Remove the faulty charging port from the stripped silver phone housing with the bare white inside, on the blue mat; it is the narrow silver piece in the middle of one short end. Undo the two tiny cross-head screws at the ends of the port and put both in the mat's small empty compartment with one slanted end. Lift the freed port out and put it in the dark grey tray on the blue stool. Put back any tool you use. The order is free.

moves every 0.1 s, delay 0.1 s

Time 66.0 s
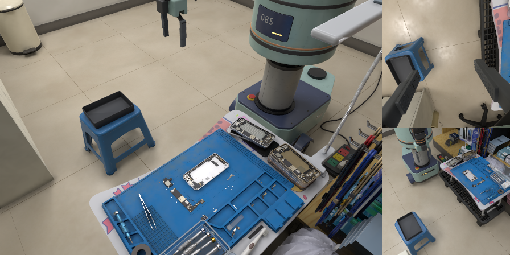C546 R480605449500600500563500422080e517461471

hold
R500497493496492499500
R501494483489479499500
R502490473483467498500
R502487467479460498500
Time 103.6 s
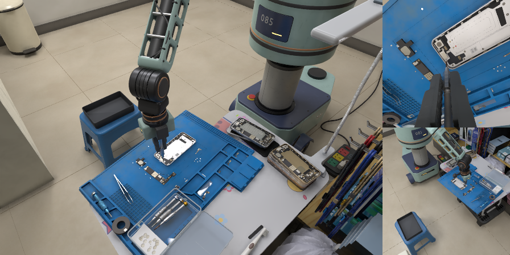C546 R471658375504600492589500545010e503538445

R499501500500474500500
R499501500500463500500
R499501500500458500500
R499501499500456500500
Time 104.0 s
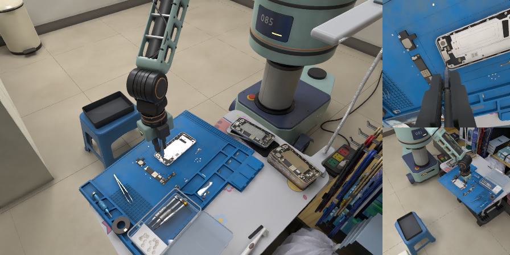C546 R470658375506600494568500574010e503541445

R499501499500455500500
R499501499500455500500
R499501499500455500500
R499501499500455500500
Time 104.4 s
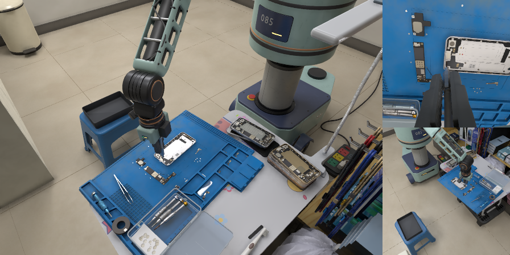C546 R470658374509600497533500595010e504545444

R500501499500457500500
R500501499500468500500
hold
hold
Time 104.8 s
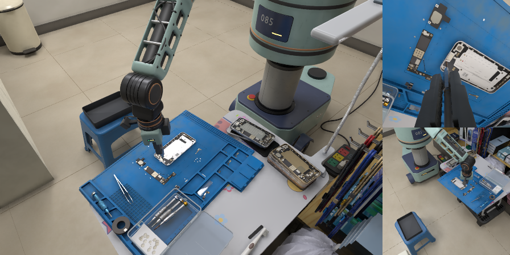C546 R470658374509600500496500600010e506548442

hold
hold
hold
R500501500500486500500e503507499
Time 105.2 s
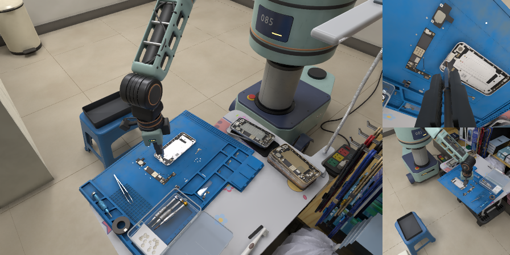C546 R470658374509600501493500600010e506548442

R500501499500472500500
R501501499500460500500
R501501499500455500500
R501501499500453500500
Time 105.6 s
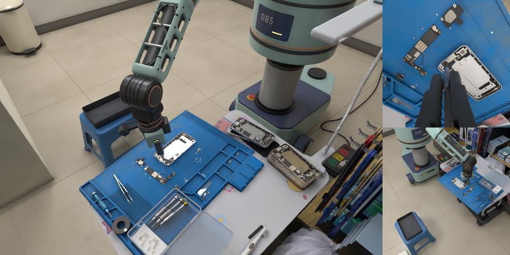C546 R470658373508600504456500590010e507550441

R501501499500455500500
R501498499500466500500
R501495500
R500494500500491500500
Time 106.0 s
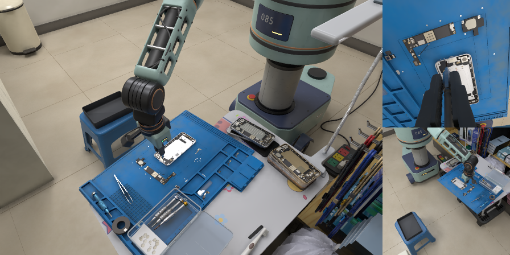C546 R470657373507600507428500570010e509551439

R500494501500501500500
R499497501500521500500
R499498501500544500500e494498507
R498499502500562500500
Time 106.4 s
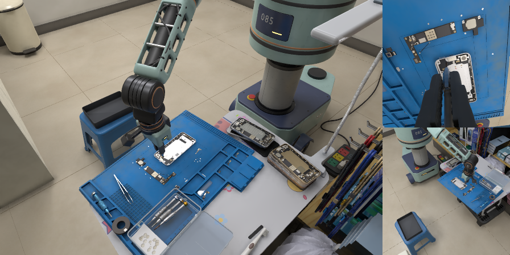C546 R470656373507600506439500580010e508549440

R499499502500571500500
R500499502500575500500
R501499503500576500500
R501499503500577500500e489482512
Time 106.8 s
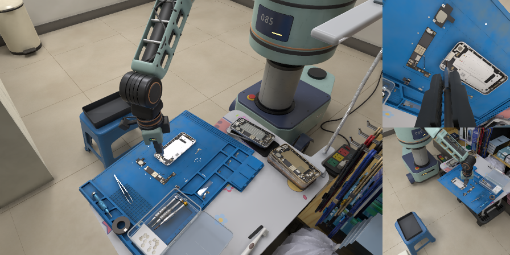C546 R470656374509600498520500598010e505546444

R501499503500577500500
R501500503500577500500
R502500502500577500500
R503500501500577500500
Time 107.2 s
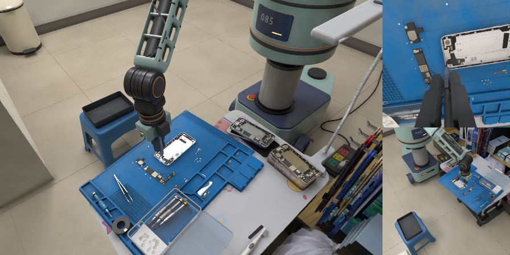C546 R470656375505600493579500562010e502539446

R503499501500577500500
R502499501500577500500
R502499501500577500500e512478479
R502499500500577500500
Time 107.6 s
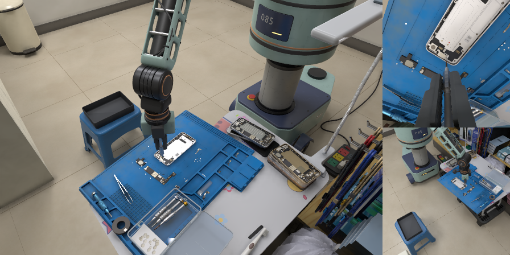C546 R471656375499600491599500486010e505532441

R502499499499577500500
R502499498500577501500
R501499498500577501500
R501499498500577501500
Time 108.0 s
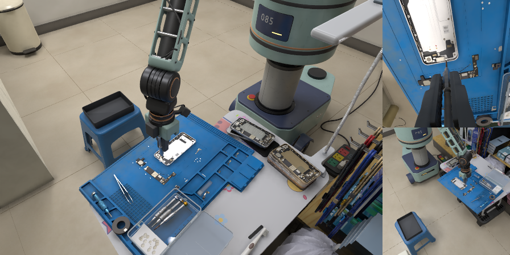C546 R472657374493600495559500419010e511527432

R500498497500577501500e522500475
R500498497500576501500
R500499497500576500500
R500500498500576500500
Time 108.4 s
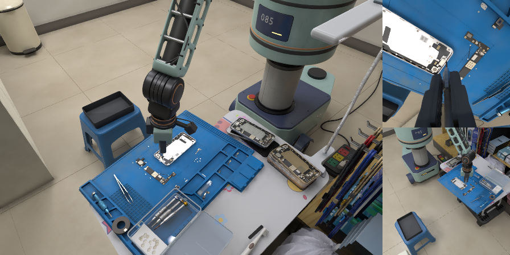C546 R472656374491600503473501404010e517528425

R499499498500577501500
R499500498500577501500
R499499497500577501500
R498499498499577501500
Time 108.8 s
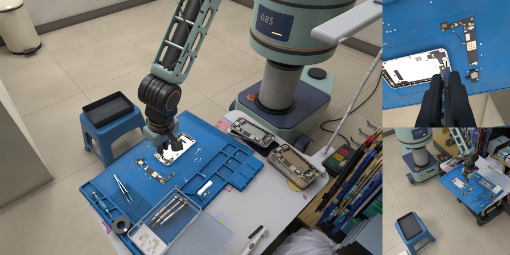C546 R471656373496600509412500453010e522533420

R498500499499576500500
R497499500499576500500
R498500500500574500500
R498499500500561500500
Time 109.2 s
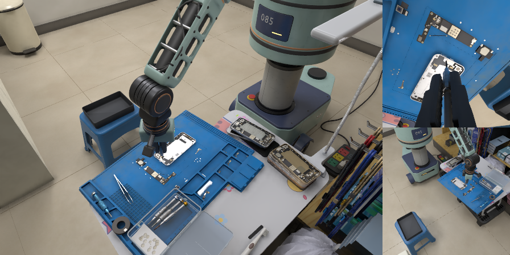C546 R471656373502600509402500520010e524539420

R499500500500547500500
R500500501500534500500
R499500501500528500500e504504498
R500500502500525500500e512506490
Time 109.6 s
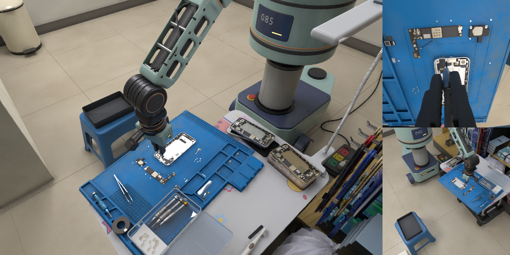C546 R470657373506600507423500564010e524541420

R500500502500524500500e521511484
R499499500500519500500e522512486
R499498498
hold
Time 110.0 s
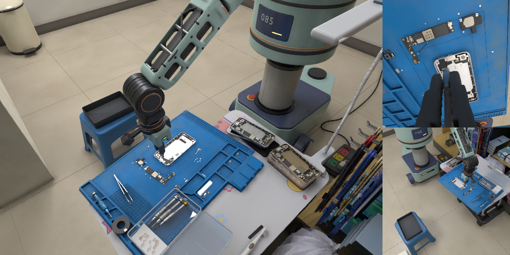C546 R470657373507600506436500577010e529544416

hold
R500499500500501500500
hold
hold
hold
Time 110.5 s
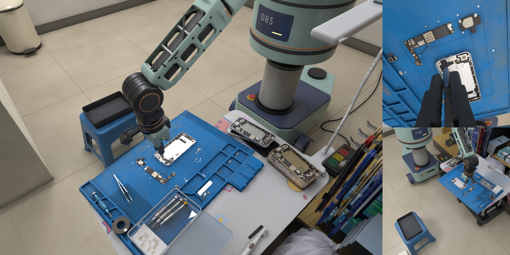C546 R470656373507600506437500578010e530544416

hold
R500501501
R501503501
R501503501500499500500
R501503501500498500500
R500503500500496500500
R500503500500493500500
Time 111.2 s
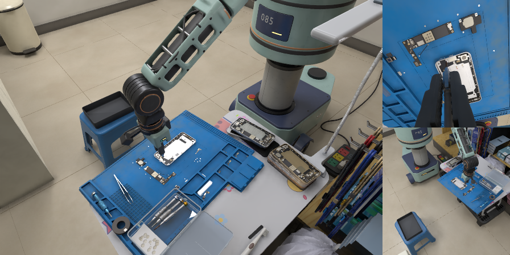C546 R470657373507600506436500577010e530545416

R501502500500484500500
R501501500500473500500
R501501499500464500500
R501501499500459500500
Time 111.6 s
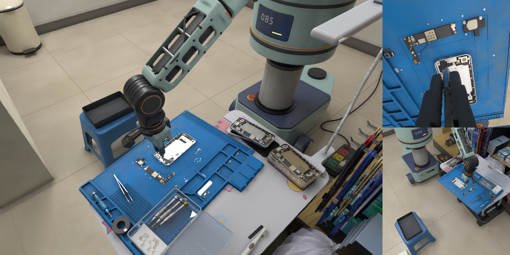C546 R471658373506600508421500561010e530545416

R502501499500457500500
R502501500500457500500
R502501500500456500500
R502501500500458500500
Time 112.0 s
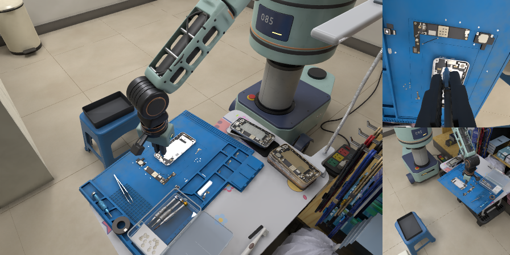C546 R471658373502600509404500526010e531544415

R501501500500469500500
R501501500500481500500
hold
hold
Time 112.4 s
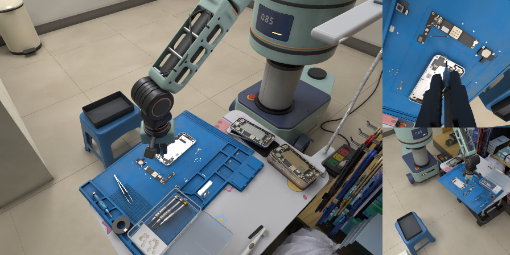C546 R471658373500600510400500495010e532542414

hold
hold
R501501500499486500500
R501501500499473500500
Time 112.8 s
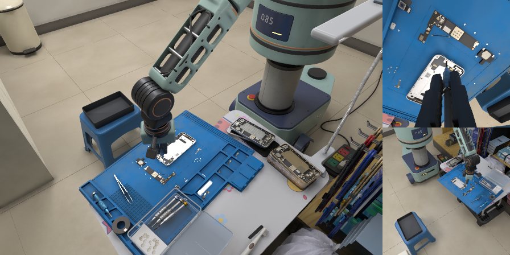C546 R471658373499600510400500491010e532542414

R502501500500461500500
R502501500500455500500
R502501500500453500500
R502501501500453500500
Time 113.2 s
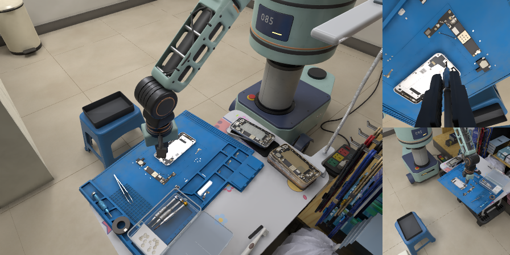C546 R472658373496600509410500457010e532538413

R502501501500453500500
R502501501500453500500
R501501501500452499500
R501501501500452499500
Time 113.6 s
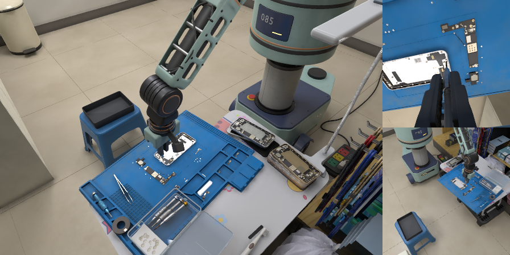C546 R472658373492600506441500419010e531533413

R501501502500452499500
R501501502500455500500
R501501501500466500500
hold
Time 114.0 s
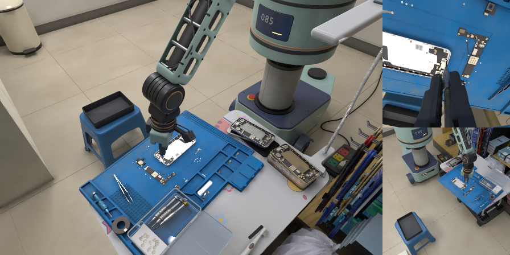C546 R472658374491600501486500401010e527529416

hold
hold
hold
hold
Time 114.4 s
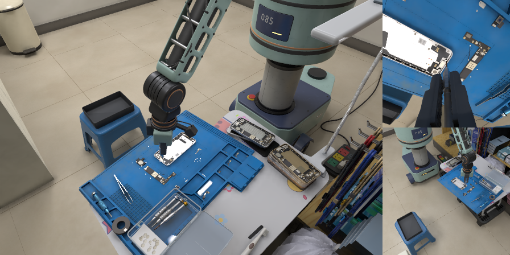C546 R472658374491600501498501400010e527529416

R500501501499485500500
R500501502499469500500
R500501503500456500500
R500501503500450500500
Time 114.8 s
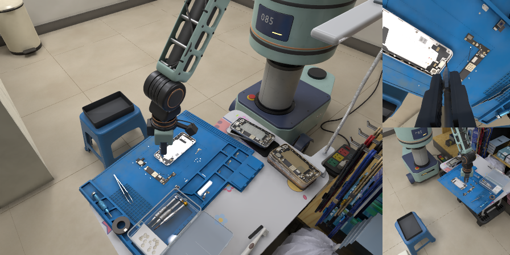C546 R472658374491600498521500402010e524527418

R499501502501448500500
R499501502500447500500
R499501502500447500500
R499501502500447500500
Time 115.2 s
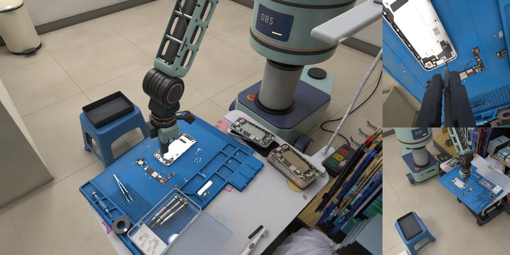C546 R472658374493600494563500423010e518526424

R499501502500447500500
R498501501501447500500
R498501501501447500500
R498501501500447500500
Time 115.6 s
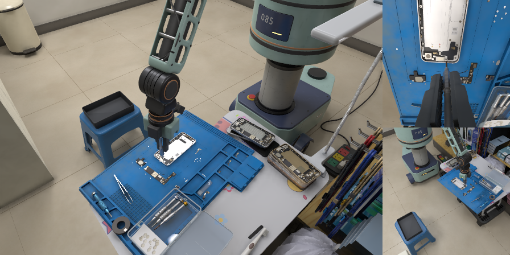C546 R471658375497600491595500467010e512528430

R498501501500447500500
R498501501500447500500
R498501500500447500500
R498501500500447500500
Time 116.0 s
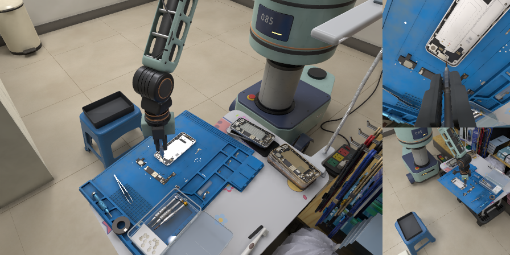C546 R471658375502600491598500522010e508532436

R498501500500447500500
R499501500500447500500
R499501499500447500500
R499501499500447500500
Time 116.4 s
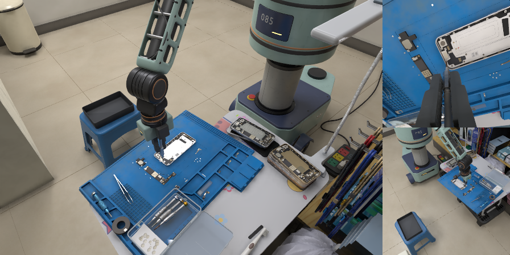C546 R470658374506600493572500570010e507537438

R499501499500447500500
R499501499500447500500
R500501499500447500500
R500501499500447500500
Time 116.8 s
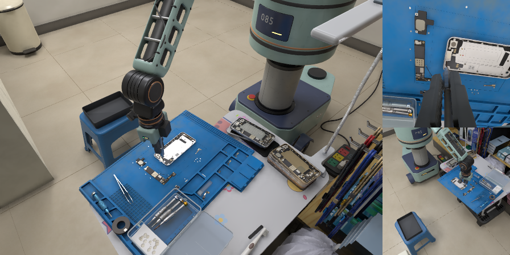C546 R470658374509600498517500599010e507542438

R501501499500447500500
R501501499500447500500
R501501499500447500500
R501501499501448500500
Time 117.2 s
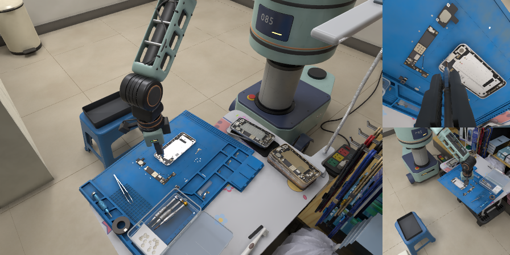C546 R470658374509600503463500593010e509546437

R501501499501455500500
R501501499500462500500
R502501499500468500500
R502501500500473500500e496510507
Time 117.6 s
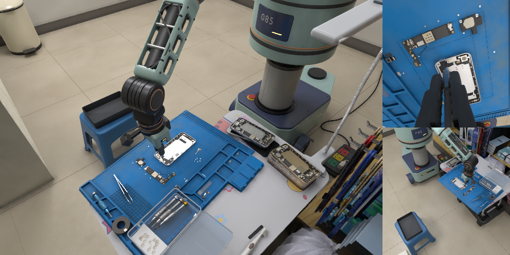C546 R470658373507600507429500571010e510547435

R501498500500481500500
R500495500
R499494500
R500495500500502500500
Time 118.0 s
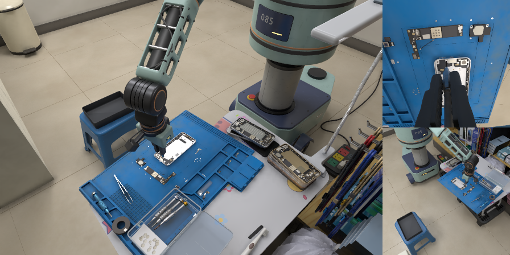C546 R471657373505600508417500555010e509548438

R500497500500522500500
R499498501500545500500
R498499502500564500500e494497508
R498499502500573500500
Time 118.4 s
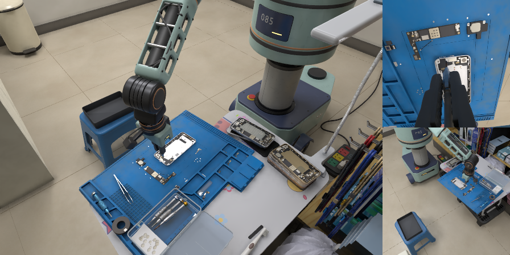C546 R470656373508600506440500580010e508547439

R499499502500576500500
R500499502500578500500
R500499503500578500500
R501500503500578500500
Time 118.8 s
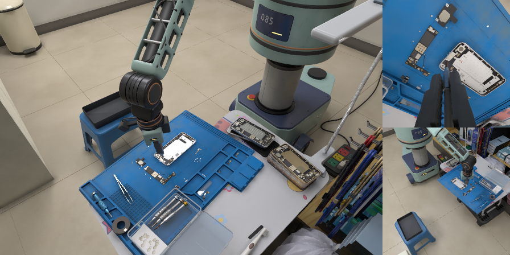C546 R470656374509600499515500599010e505544442

R501499503500578500500e493477505
R502499503500579500500
R502499502500579500500
R503499502500579500500
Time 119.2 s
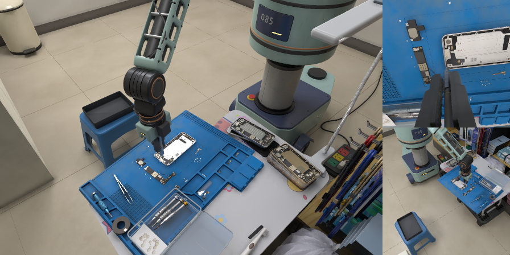C546 R470656374506600493576500565010e504536442

R503500501500579500500
R503499501500578500500
R502499500500578500500
R502499499500578500500
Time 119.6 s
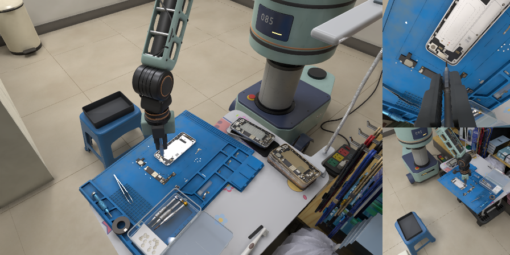C546 R472656375498600491598500478010e508529436

R502499498500579500500
R501499498500579501500
R501498498500579501500
R501499498500579501500e526502473
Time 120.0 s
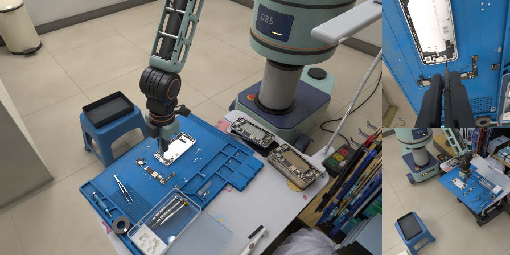C546 R472656374493600495559500419010e516526426

R500499497500578501500
R500499497500578501500
R499499497500578501500
R499499497500579501500
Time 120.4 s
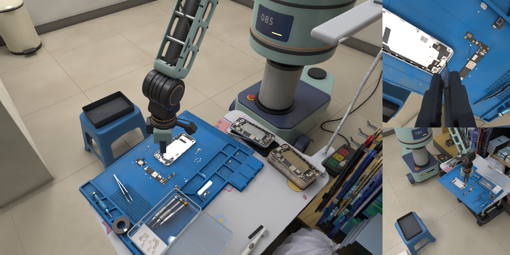C546 R472656374491600502481501402010e523529419

R499499498499579501500
R499500498499578500500
R498499498499578500500
R498499499500578500500
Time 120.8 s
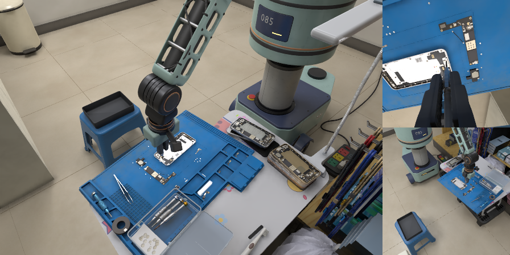C546 R471656373495600508415500447010e527535416

R498499499500578500500
R499500500500576500500
R498500501500565500500
R499500501500553500500
